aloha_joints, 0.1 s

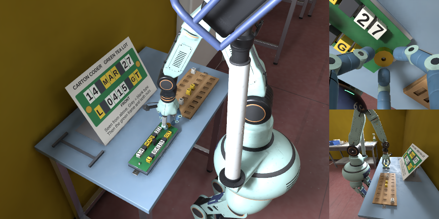R joints -24 15 138 -10 21 98, 278 131 53, 0 -1 -100, 42 -91 1, 29, tips 0 -23 147, 19 11 147, -19 11 146. Torso joints 283. Base. Camera -329 809 1049, 48 -52 -71, -74 -68 0
[-0.424, 0.253, 2.408, -0.167, 0.369, 1.712, 0.20, 0.000, -0.023, 0.147, 0.019, 0.011, 0.147, -0.019, 0.011, 0.146, 0.283, 0.000, 0.000, 0.000]

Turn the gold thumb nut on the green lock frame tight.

[-0.423, 0.251, 2.411, -0.169, 0.364, 1.242, 0.21, 0.000, -0.023, 0.147, 0.020, 0.011, 0.147, -0.019, 0.011, 0.146, 0.283, 0.000, 0.000, 0.000]
